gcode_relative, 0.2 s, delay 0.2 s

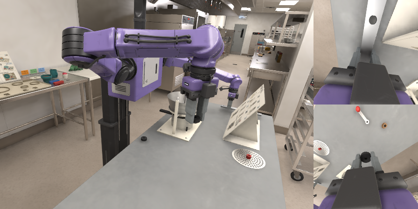R 465 -389 328, 0 1 -100, -61 -80 -1, 31. L 561 553 37, 0 0 -100, -5 -100 0, 31. Base. Camera 547 -891 567, -36 85 -38, 91 41 6

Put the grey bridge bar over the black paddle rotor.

T1 G91 G1 X0.0 Y0.0 Z0.0 A0.0 B0.0 C0.0 S20.4
T2 G91 G1 X0.3 Y0.1 Z1.7 A0.0 B0.0 C0.0 S0.3
